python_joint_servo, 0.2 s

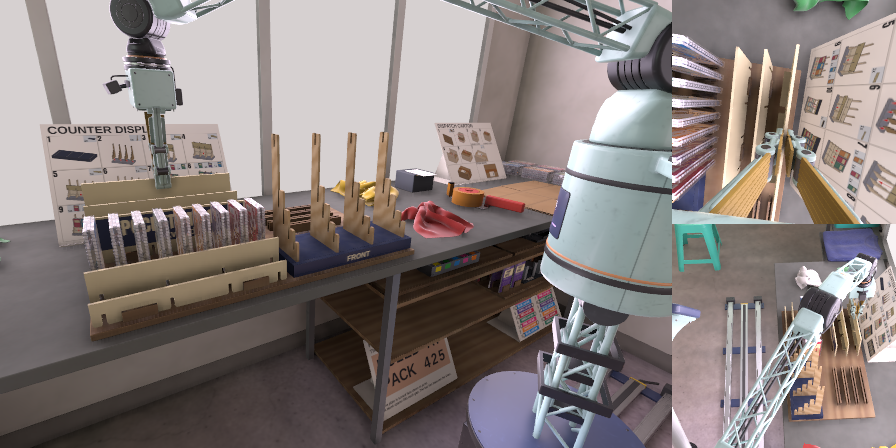R joints -26 70 44 -2 65 -34, 1000 470 155, 3 -2 -100, 87 -49 3, 4. Torso joints 251. Base. Camera 258 1009 354, 42 -84 -34, -89 -46 4
arm.servo_j([-0.459, 1.215, 0.775, -0.029, 1.135, -0.586])
arm.gripper.move(0.004)
torso.move(0.251)
base.move(0.000, 0.000, 0.000)

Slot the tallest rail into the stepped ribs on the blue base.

arm.servo_j([-0.459, 1.214, 0.776, -0.029, 1.136, -0.587])
arm.gripper.move(0.000)
